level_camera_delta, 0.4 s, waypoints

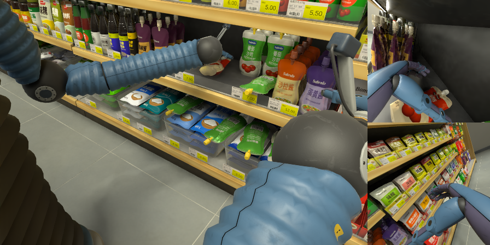R 286 209 341, 33 26 91, 94 0 -34, 116, tips 15 -27 139, 23 111 142, 6 111 142, -11 111 137. L 120 388 1022, 56 49 67, 75 5 -66, 116, tips 15 27 139, 23 -110 142, 6 -111 142, -11 -111 138. Camera 866, -1 58 81, 100 2 0

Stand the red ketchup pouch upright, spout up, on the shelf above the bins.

R500500500500500500500 L505513507485499513492t500493502i500507500m500509500r500509500
